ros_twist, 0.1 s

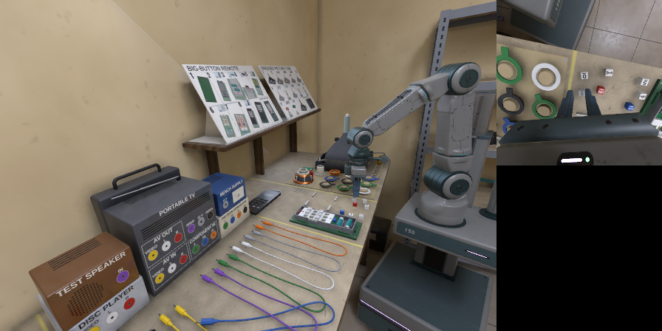R 320 -233 38, 0 0 -100, 87 49 0, 22. Base. Camera 1153 122 479, -60 -73 -33, -75 66 -9

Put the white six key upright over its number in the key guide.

twist: {linear: {x: 0.018, y: -0.006, z: -0.024}, angular: {x: 0.04, y: 0.02, z: -0.15}}
gripper: {position: 0.022}
cmd_vel: {linear: {x: 0.000, y: 0.000}, angular: {z: 0.00}}
